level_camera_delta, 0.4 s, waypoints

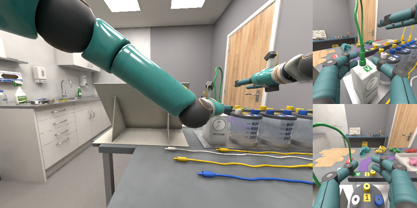R 379 -17 467, 7 17 98, 100 -5 -6, 31, tips 0 -24 145, 12 23 147, -12 24 146. L 238 65 426, 64 4 77, 76 8 -64, 32, tips 0 25 145, 12 -24 147, -12 -24 146. Base. Camera 240, 0 14 99, 100 0 0

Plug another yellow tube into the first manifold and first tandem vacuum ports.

R500502500500500500499t500500500i500500500m500500500 L513498454494549527500t500500500i500499500m500499501 B500500500
